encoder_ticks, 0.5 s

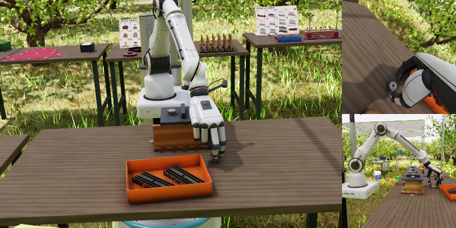R joints -17 29 98 -11 19 3, 714 219 46, 0 -1 -100, 97 25 0, 47, tips 21 32 176, 34 100 178, 9 101 178, -14 57 94, -30 55 85. Torso joints 482. Base. Camera 2033 118 667, -94 -3 -34, -2 100 -5
1852,2374,3168,1926,2260,2082,47,21,32,176,34,100,178,9,101,178,-14,57,94,-30,55,85,482,0,0,2048

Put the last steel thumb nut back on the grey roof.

1852,2398,3174,1921,2223,2106,36,22,37,176,34,93,178,9,96,178,-14,57,94,-30,55,85,482,0,0,2048
